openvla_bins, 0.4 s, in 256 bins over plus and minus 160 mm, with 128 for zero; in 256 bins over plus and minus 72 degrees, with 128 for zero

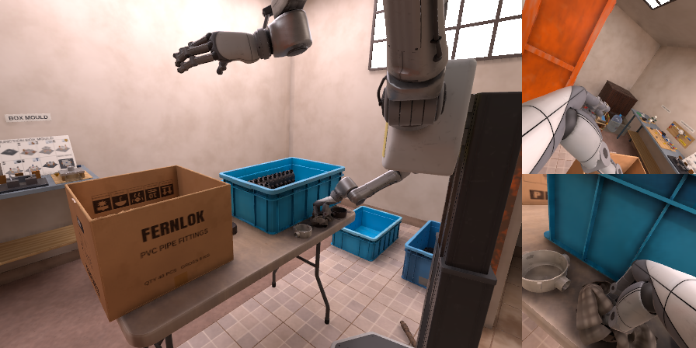R 295 244 1331, -15 99 6, -80 -16 58, 0, tips 16 38 135, 28 52 135, 7 52 135, -11 47 60. L -149 -275 646, -72 21 66, 65 -12 75, 104, tips 9 10 133, 25 -112 135, 7 -113 135, -11 -113 131. Base. Camera 612, -1 -96 -26

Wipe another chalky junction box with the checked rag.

147 124 140 128 128 128 0 128 128 129 128 128 128 128 128 128 128 128 128 127 129 128 128 128 128 255 128 128 128 128 128 128 128 128 128 128 128 128 128 128 128
